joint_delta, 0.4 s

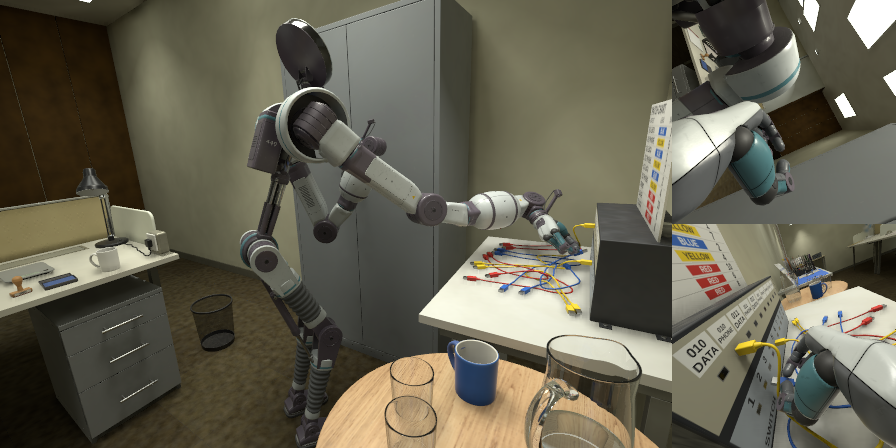R joints 66 11 3 44 -54 -102 163, 801 -603 837, 27 -74 -61, -94 -34 -1, 0, tips 22 45 133, 26 74 137, 9 56 78. L joints 37 -1 -34 137 -148 -111 105, 314 237 1276, 17 97 18, 98 -18 1, 7, tips 24 -39 133, 26 -78 136, 9 -54 93. Torso joints 493. Base. Camera -336 -1247 1251, 38 89 -24, 91 -40 -7

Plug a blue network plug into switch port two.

R516503510486516496464501t503510496i502488493m500500500 L500500500500500500500499t500500500i500500499m500500499 B500500500
